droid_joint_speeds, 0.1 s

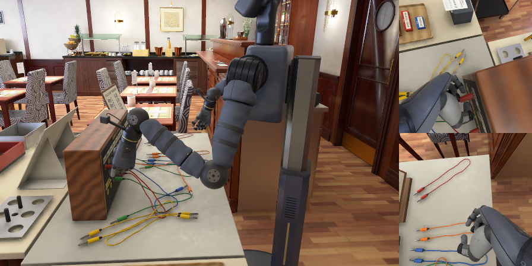R joints 82 74 -118 120 -131 46 -15, 455 -293 140, 40 64 -65, 9 -74 -67, 11, tips 17 28 106, 17 66 108, 7 43 74, -10 40 66, -21 39 59. L joints 6 21 12 116 15 -102 130, 503 378 180, 69 -32 -64, 31 -68 67, 12, tips 17 -28 106, 17 -66 108, 7 -44 71, -10 -40 63, -22 -40 56. Torso joints 791. Camera -139 1189 635, 33 -89 -31, -93 -35 1

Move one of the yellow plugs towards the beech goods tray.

[0.00, 0.00, 0.00, 0.01, -0.01, 0.00, 0.01, 0.88, 0.000, 0.000, 0.000, 0.000, 0.000, 0.000, 0.000, 0.000, 0.000, 0.000, 0.000, 0.000, 0.000, 0.000, 0.000, -0.01, 0.00, 0.02, 0.02, 0.01, -0.02, 0.00, 0.88, 0.000, 0.000, 0.000, 0.000, 0.000, 0.000, 0.000, 0.000, 0.000, 0.001, -0.001, 0.013, 0.000, 0.000, 0.000, 0.000]
